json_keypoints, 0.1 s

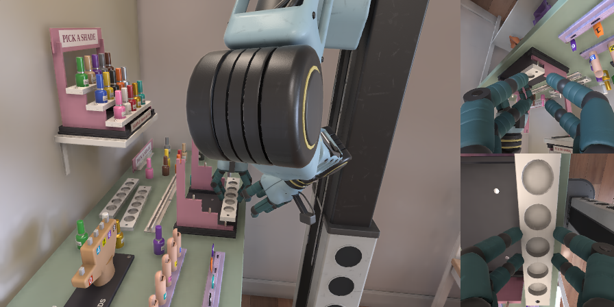R 163 -111 66, 0 0 -100, -100 -1 0, 32, tips 19 -24 130, 19 25 130, -19 25 131, -19 -24 130. L 93 76 154, 42 -49 -77, 76 65 0, 19, tips 19 18 131, 19 -18 131, -19 -18 131, -19 18 131. Base. Camera 127 686 511, 5 -93 -37, -100 -8 6
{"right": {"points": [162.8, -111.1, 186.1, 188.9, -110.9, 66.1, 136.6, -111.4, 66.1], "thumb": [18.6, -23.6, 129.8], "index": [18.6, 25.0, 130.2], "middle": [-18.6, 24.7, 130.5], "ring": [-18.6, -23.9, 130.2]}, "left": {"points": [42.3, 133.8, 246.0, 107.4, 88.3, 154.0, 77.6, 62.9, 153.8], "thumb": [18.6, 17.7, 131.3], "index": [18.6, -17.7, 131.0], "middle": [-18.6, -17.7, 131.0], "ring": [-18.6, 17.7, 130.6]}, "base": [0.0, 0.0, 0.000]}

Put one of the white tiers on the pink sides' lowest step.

{"right": {"points": [166.0, -111.4, 184.9, 184.6, -111.3, 64.9, 147.2, -111.6, 64.9], "thumb": [18.6, -0.4, 120.6], "index": [18.6, -9.9, 113.8], "middle": [-18.6, -10.2, 113.9], "ring": [-18.6, 9.4, 114.1]}, "left": {"points": [42.1, 133.9, 246.1, 107.5, 88.6, 154.0, 77.2, 62.8, 153.8], "thumb": [18.6, 17.5, 131.4], "index": [18.6, -17.8, 131.0], "ring": [-18.6, 17.8, 130.6]}, "base": [-0.1, -0.1, 0.000]}
